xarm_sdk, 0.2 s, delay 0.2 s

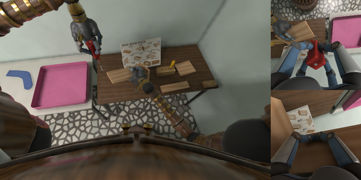R 654 43 274, 79 42 -44, 20 50 84, 15, tips 0 -20 176, 13 -12 173, -1 15 174, -15 6 174. L 584 256 585, 1 2 -100, -76 65 0, 34, tips 0 26 179, 27 0 178, 0 -28 179, -28 -1 179. Base. Camera 99 4 1080, 42 1 -91, 2 -100 0
right.set_servo_cartesian([654.4, 42.8, 274.5, 117.7, 18.4, 127.4])
right.set_gripper_position(67)
right.move_thumb(0.0, -20.4, 175.8)
right.move_index(13.2, -12.1, 173.4)
right.move_middle(-1.5, 14.7, 174.3)
right.move_ring(-15.3, 6.1, 174.3)
left.set_servo_cartesian([584.2, 255.8, 585.2, 179.8, 1.3, -130.5])
left.set_gripper_position(150)
left.move_thumb(0.0, 25.8, 178.8)
left.move_index(26.6, -0.3, 177.9)
left.move_middle(0.0, -28.2, 178.6)
left.move_ring(-27.6, -0.6, 178.6)
base.move(0.0, 0.0, 0.0)

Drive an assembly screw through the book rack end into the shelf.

right.set_servo_cartesian([645.7, 57.1, 276.3, 127.8, 38.2, 143.4])
right.set_gripper_position(3)
right.move_thumb(-3.0, 8.6, 154.8)
right.move_index(-18.3, 20.0, 147.2)
right.move_middle(8.4, -19.4, 147.2)
right.move_ring(19.9, -19.1, 143.6)
left.set_servo_cartesian([583.8, 255.5, 586.4, 179.9, 1.4, -130.5])
left.set_gripper_position(86)
left.move_thumb(-3.0, -9.1, 155.8)
left.move_index(-15.4, -0.2, 147.9)
left.move_middle(-1.1, 22.5, 139.7)
left.move_ring(22.4, 0.3, 139.6)
base.move(-0.2, 0.2, 0.0)
